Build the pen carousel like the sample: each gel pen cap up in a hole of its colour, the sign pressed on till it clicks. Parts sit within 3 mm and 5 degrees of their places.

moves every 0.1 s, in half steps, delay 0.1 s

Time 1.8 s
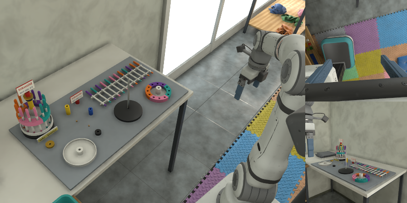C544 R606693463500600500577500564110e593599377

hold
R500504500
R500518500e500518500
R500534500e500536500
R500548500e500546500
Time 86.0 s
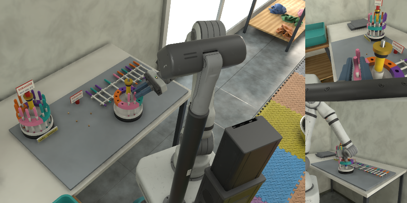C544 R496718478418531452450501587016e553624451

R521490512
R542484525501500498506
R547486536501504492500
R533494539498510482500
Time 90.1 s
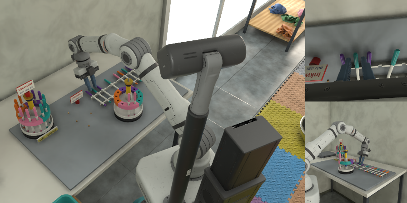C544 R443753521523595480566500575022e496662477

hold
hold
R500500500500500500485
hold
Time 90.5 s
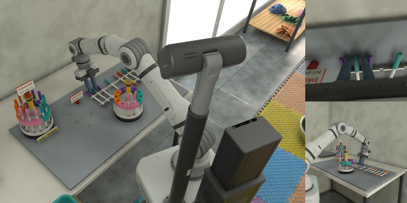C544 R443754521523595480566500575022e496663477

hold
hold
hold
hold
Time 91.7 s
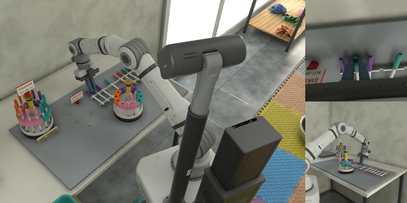C544 R443753521523595480565501576009e497662477

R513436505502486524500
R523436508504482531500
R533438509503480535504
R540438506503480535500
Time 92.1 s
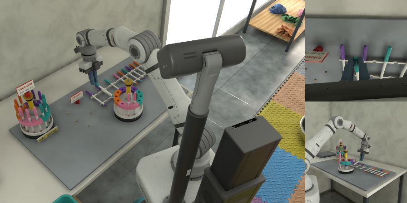C544 R448740523505599483554511583010e508648472

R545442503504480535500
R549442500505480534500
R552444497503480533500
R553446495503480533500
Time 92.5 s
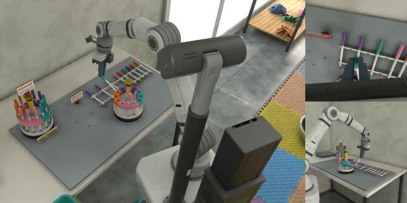C544 R458728523483597485537520590009e524636465

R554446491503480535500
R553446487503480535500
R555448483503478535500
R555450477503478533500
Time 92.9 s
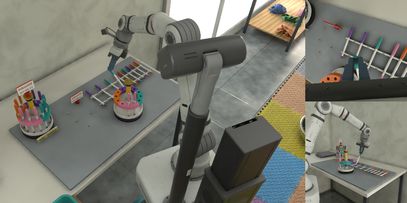C544 R467718522463592484521525595009e534630459

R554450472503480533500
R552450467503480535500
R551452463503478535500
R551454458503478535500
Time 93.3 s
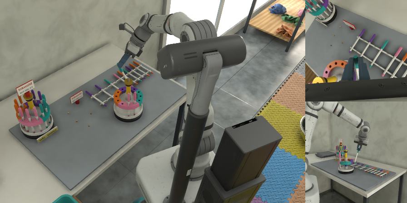C544 R479708516445581479500526597009e545625450

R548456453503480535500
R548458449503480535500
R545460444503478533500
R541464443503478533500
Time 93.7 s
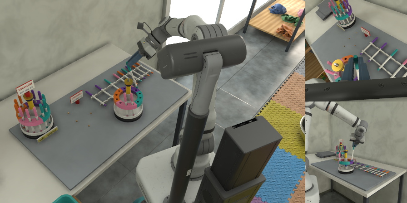C544 R489699506430565471480521596009e553622441

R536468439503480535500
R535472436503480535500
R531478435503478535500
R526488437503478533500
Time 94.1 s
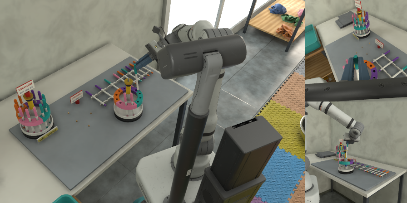C544 R498692491420545460460510591009e556621433

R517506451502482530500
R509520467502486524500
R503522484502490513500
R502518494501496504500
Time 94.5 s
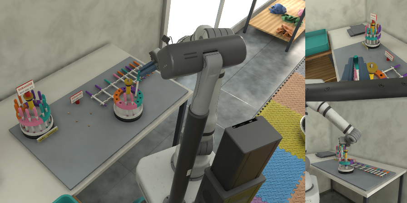C544 R500694484418532453451501587009e557621435

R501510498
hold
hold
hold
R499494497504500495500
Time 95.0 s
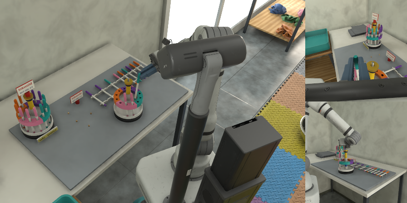C544 R500696483418531452450500586009e556621437

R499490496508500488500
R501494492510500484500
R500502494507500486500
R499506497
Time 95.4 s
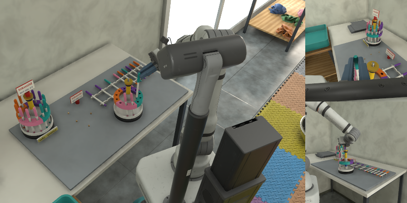C544 R500695482421540454450500586009e557621431

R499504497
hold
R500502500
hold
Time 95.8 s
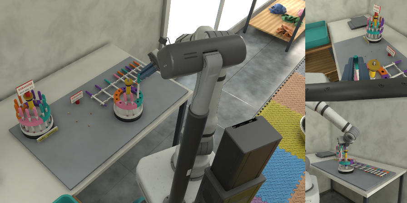C544 R500696482422542454450500586009e557620430

hold
R500506500501500498500
R500512500
R500520500
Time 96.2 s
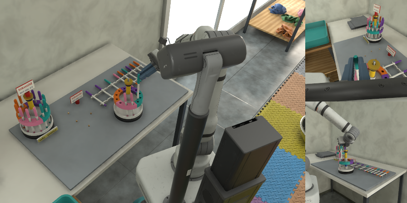C544 R500696482422543454450500586009e557621431

R500528500
R500542500
R500556500
R500566500
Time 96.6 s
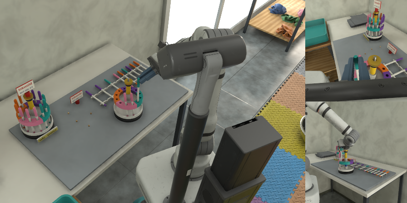C544 R500702482422543454450500586009e556621435

R500568500
R500554500
R502534501
R503516499
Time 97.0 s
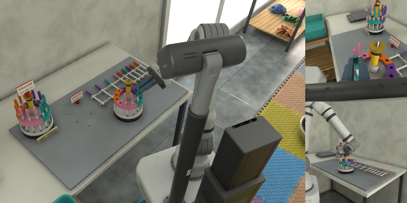C544 R500715482422543454449501586009e555623445

hold
hold
hold
R500500500500500500510
R500500500502500501507
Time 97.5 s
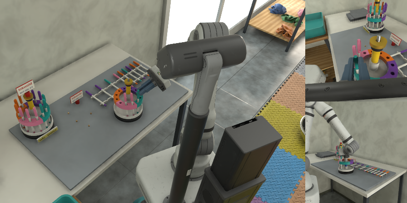C544 R500717482422543454450500586009e555623446

hold
R500498500500500500500
hold
hold
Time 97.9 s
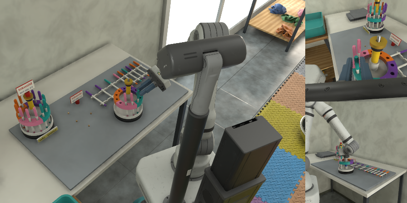C544 R500717482422543455450500586016e555623446

R500500500
hold
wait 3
R514492509
R526486516
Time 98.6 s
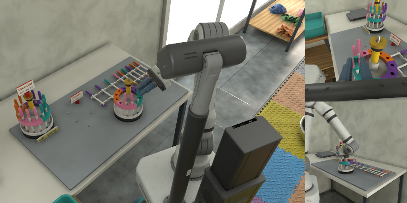C544 R501717482422543454449500586016e555623446

R532482518
R528484516
R518490510
R509496505
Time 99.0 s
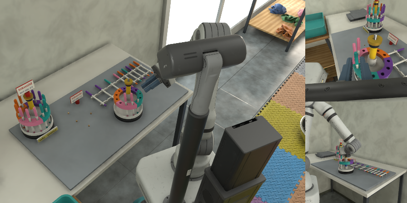C544 R507714486422543455450500586016e557623446

hold
hold
hold
R500494500
R500482500e500482500
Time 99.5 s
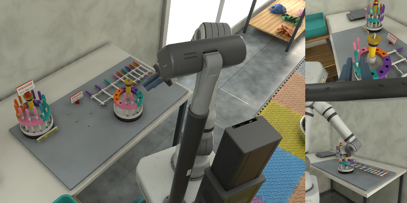C544 R507714486422543454450500586016e557623446

R500466500e500464500
R500452500e501454498
R500448500e500454494
R500448500e500456494
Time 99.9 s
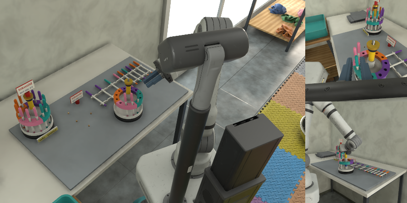C544 R507706486422543454450500586016e557614445

R500458500e500458500
R500474500e500462511
hold
hold
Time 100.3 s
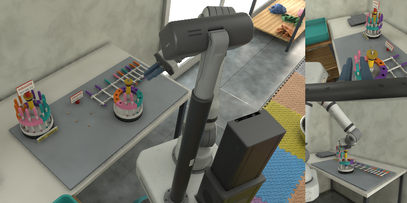C544 R507698486422543455450500586016e557607446

hold
hold
hold
B501500504
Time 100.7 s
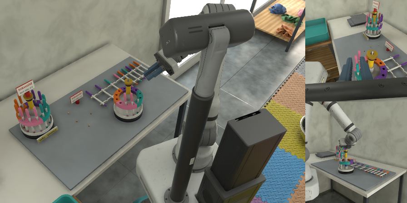C544 R507698486422543455450500586016e557608446

B504500517
B508500536
R498500499 B512501557
B515501572
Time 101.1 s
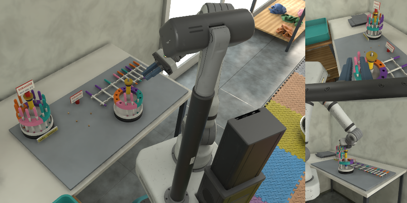C544 R503698485424543451446500584016e553607448

R498500499 B516501579
B515501576
B512502567
B507503546
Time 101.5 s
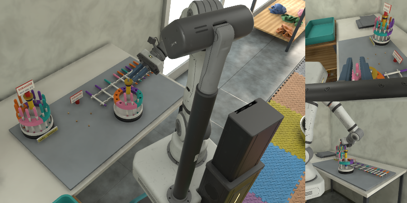C544 R489698480433543440433500574016e545607451

hold
hold
R502500501
hold
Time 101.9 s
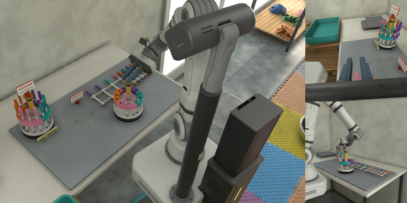C544 R486698478436543436429500571016e544607452

hold
hold
hold
hold
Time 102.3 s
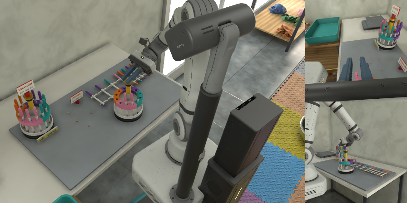C544 R486698478436543436429500571016e544608452

R500492507501506491506 B500500500
R496488517501512481500
R492492533501518474500
R490502547500520468500
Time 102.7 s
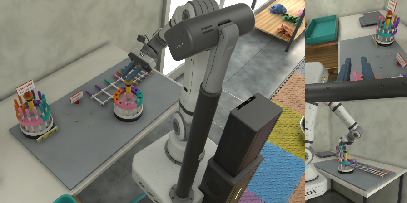C544 R485697482437551441435507576022e545607448

R488510557501522467500
R488518560501522467500
R488522560501522467500
R490524561501522467500
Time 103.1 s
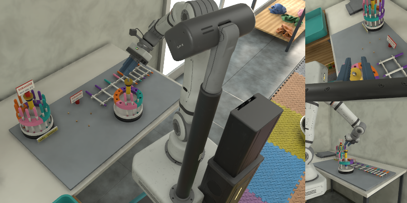C544 R483700492442564450449519584022e544607450

R490526561502522468500
R490528561502522468500
R490530561501522467500
R488530560501522467500
